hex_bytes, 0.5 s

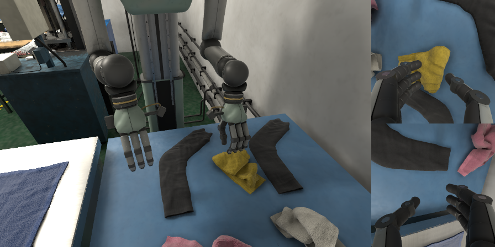R -134 397 353, 14 93 -35, 33 -37 -87, 50, tips 0 -35 145, 23 32 146, 0 33 147, -23 33 146. L 141 459 463, -1 94 -33, -40 30 87, 45, tips 0 32 145, 23 -30 147, 0 -30 147, -23 -30 146. Base. Camera 1378, -1 62 78, 100 2 0

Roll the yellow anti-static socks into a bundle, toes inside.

7FF8048058008008009A88008008008008008008008008008008008007B567188C74B7366F9BF180079F80380085E80480085B8008008587FC800800800
